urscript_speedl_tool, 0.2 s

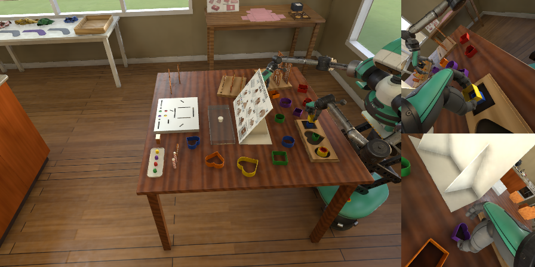R 413 969 1496, -1 100 -1, -87 -1 -49, 64, tips 15 7 124, 24 86 125, 6 86 125, -10 40 66, -21 39 59. L 650 950 1155, 0 100 0, -3 0 -100, 34, tips 16 -22 124, 24 -71 125, 6 -71 125, -11 -43 56, -22 -41 51. Base. Camera 1033, -2 68 73, 100 3 0

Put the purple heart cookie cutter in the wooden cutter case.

speedl(in_tool([-0.022, -0.013, 0.070, 0.00, 0.00, 0.04]), a=5) # right
rq_move(85) # right
set_thumb([0.000, 0.000, 0.000]) # right
set_index([0.000, 0.000, 0.000]) # right
set_middle([0.000, 0.000, 0.000]) # right
set_ring([0.000, 0.000, 0.000]) # right
set_little([0.000, 0.000, 0.000]) # right
speedl(in_tool([-0.008, 0.001, 0.042, 0.06, 0.11, 0.00]), a=5) # left
rq_move(205) # left
set_thumb([0.000, 0.000, 0.000]) # left
set_index([0.000, 0.000, 0.000]) # left
set_middle([0.000, 0.000, 0.000]) # left
set_ring([0.000, 0.000, 0.000]) # left
set_little([0.000, 0.000, 0.000]) # left
set_base([0.000, 0.000, 0.00])
